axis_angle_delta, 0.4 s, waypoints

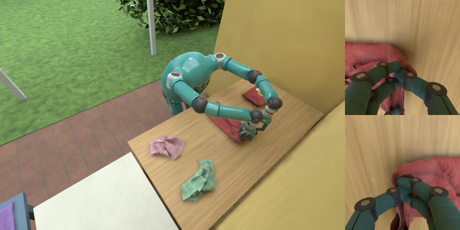R 652 -77 869, 1 11 -99, -100 2 -1, 0, tips 0 2 140, 12 0 143, -12 -1 143. L 660 37 875, 1 -13 -99, 100 -2 1, 0, tips 0 -3 143, 12 -10 147, -12 2 144. Base. Camera 822 -808 1763, -51 40 -76, 60 80 2

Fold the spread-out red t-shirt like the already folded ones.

right position: -0.1 0.0 0.2; rotation: 0.03 0.96 0.29 0.1; thumb: 0.0 1.7 -1.2; index: 0.0 -1.7 -1.0; middle: 0.0 -1.4 -0.8
left position: 0.0 0.0 0.0; rotation: -0.29 0.79 0.53 0.1; gripper: 0.0; thumb: 0.0 -2.5 -1.9; index: 0.0 2.6 -1.3; middle: 0.0 1.9 -1.2
base: 0.0 0.0 0.0
